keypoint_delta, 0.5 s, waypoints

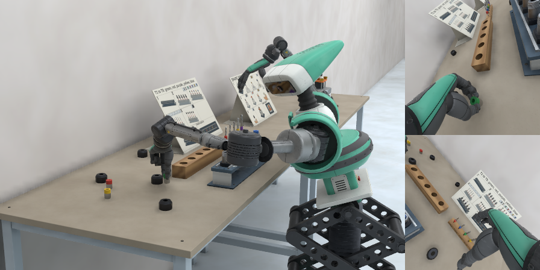R 223 411 2464, 0 100 0, -99 0 10, 96, tips 15 -12 123, 21 106 124, 4 106 125, -13 107 122, -28 104 102. L -126 620 1931, 1 100 0, 16 0 -99, 13, tips 16 -31 124, 24 -57 126, 6 -60 126, -10 -40 62, -21 -39 56. Base. Camera 1473, 0 24 97, 100 0 0

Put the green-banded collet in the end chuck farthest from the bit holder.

R500500500t500500500 L596439527493500511507500488t501482494i498508497m499510496r500499496l500499497
